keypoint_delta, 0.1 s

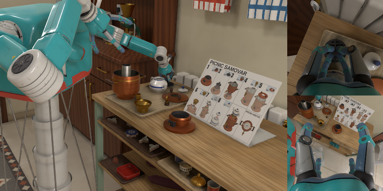R -96 209 1067, 48 62 62, 47 41 -78, 126, tips 0 -73 123, 72 0 123, 0 72 123, -72 0 123. L 173 621 1897, 28 84 47, 91 -38 14, 10, tips 0 12 122, 11 0 122, 0 -11 122, -12 0 123. Base. Camera 675, 1 36 93, 100 -4 0

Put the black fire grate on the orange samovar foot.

R499500500501500499501500499 L499482500491504499510496502t500491495i485500491m500516491r516500491 B500500500
